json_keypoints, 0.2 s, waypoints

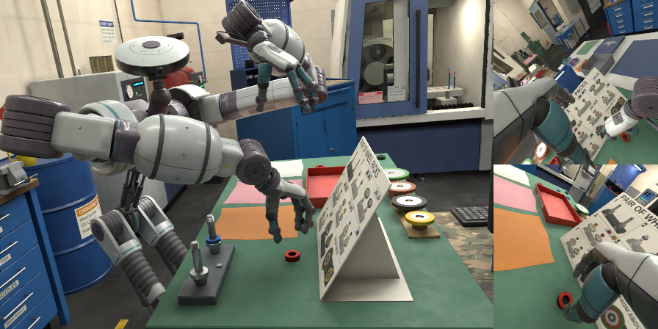R 686 -124 80, 0 0 -100, 31 95 0, 58, tips 21 18 153, 30 97 155, 6 98 154. L 656 -50 395, 0 0 -100, -100 0 0, 119, tips 21 14 152, 30 -130 154, 6 -130 154. Base. Camera 1184 -946 546, -57 77 -28, 82 57 -11
{"right": {"points": [686.6, -124.3, 200.1, 673.8, -161.5, 80.2, 698.5, -87.1, 80.1], "thumb": [21.3, 18.3, 153.3], "index": [29.8, 96.8, 154.6], "middle": [5.7, 97.5, 154.5]}, "left": {"points": [656.3, -50.1, 514.7, 587.0, -50.1, 394.6, 726.0, -50.1, 394.8], "thumb": [21.5, 13.6, 151.9], "index": [29.9, -129.6, 153.6], "middle": [5.8, -130.2, 154.5]}, "base": [0.0, 0.0, 0.000]}

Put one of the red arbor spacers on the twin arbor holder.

{"right": {"points": [686.5, -124.4, 198.6, 673.6, -162.1, 78.6, 698.7, -86.6, 78.6], "thumb": [21.2, 18.1, 153.3], "index": [28.9, 97.9, 154.6], "middle": [6.2, 98.3, 154.5]}, "left": {"points": [656.5, -50.0, 514.6, 587.1, -50.0, 394.5, 726.1, -50.0, 394.7]}}
